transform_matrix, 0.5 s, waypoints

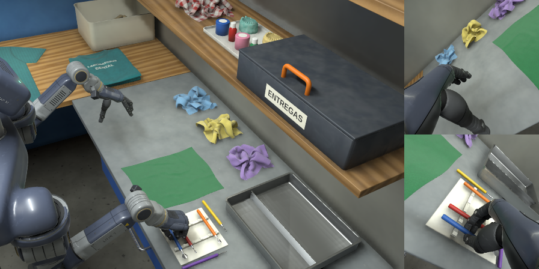R 450 -74 25, 0 0 -100, 100 5 0, 5, tips 15 37 124, 23 57 125, 7 56 125, -10 40 60, -21 40 55. L 435 448 153, 0 0 -100, -100 0 0, 96, tips 15 12 123, 21 -106 124, 4 -106 125, -13 -107 122, -28 -104 102. Base. Camera 99 -885 1126, 37 69 -62, 89 -44 4
right matrix: -0.046 0.999 0.000 0.450 0.999 0.046 0.001 -0.074 0.001 0.000 -1.000 0.025; gripper: 0.005; thumb: 0.015 0.037 0.124; index: 0.023 0.057 0.125; middle: 0.007 0.056 0.125; ring: -0.010 0.040 0.060; little: -0.021 0.040 0.055
left matrix: 0.000 -1.000 -0.002 0.435 -1.000 0.000 -0.002 0.448 0.002 0.002 -1.000 0.153; gripper: 0.096; thumb: 0.015 0.012 0.123; index: 0.021 -0.106 0.124; middle: 0.004 -0.106 0.125; ring: -0.013 -0.107 0.122; little: -0.028 -0.104 0.102
base: 0.000 0.000 0.000

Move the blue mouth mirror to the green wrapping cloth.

right matrix: -0.046 0.999 -0.001 0.453 0.999 0.046 0.001 -0.041 0.001 -0.001 -1.000 0.068; gripper: 0.000; thumb: 0.016 0.049 0.120; index: 0.022 0.051 0.123; middle: 0.006 0.051 0.122; ring: -0.010 0.041 0.057; little: -0.021 0.040 0.053
left matrix: -0.001 -1.000 -0.001 0.435 -1.000 0.001 -0.001 0.448 0.001 0.001 -1.000 0.153
